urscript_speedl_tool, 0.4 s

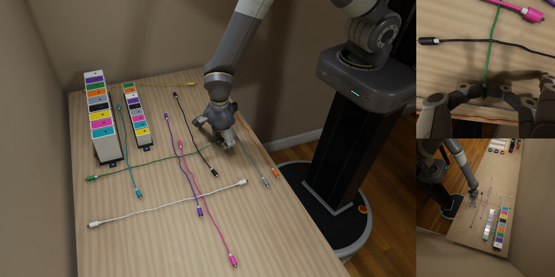R 44 790 791, 5 100 3, -46 0 89, 5, tips 0 -17 157, 30 114 166, 0 11 159, -30 112 167. Base. Camera 813, 0 70 71, 100 0 0

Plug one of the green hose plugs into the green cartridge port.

speedl(in_tool([-0.001, 0.001, -0.035, 0.00, 0.00, 0.00]), a=5)
rq_move(255)
set_thumb([0.000, 0.000, 0.000])
set_index([0.000, -0.026, 0.015])
set_middle([0.000, -0.002, 0.000])
set_ring([0.000, -0.024, 0.015])
set_base([0.000, 0.000, 0.000])
